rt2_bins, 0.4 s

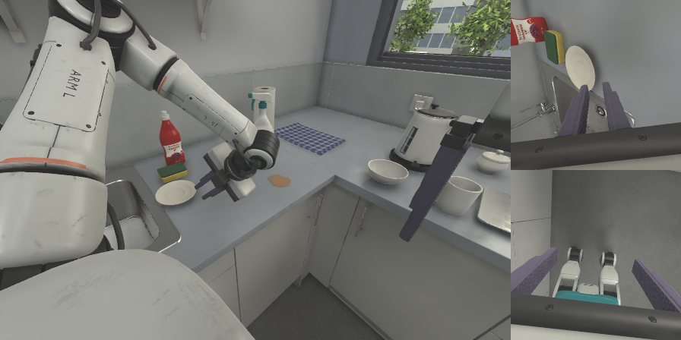R 373 7 271, 0 0 -100, 0 -100 0, 128. L 312 510 94, -22 69 -69, 17 -67 -72, 24. Camera 128 68 460, 54 64 -55, 76 -65 0

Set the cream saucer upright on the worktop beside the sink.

0 128 128 128 128 128 128 0 131 160 111 164 133 141 207
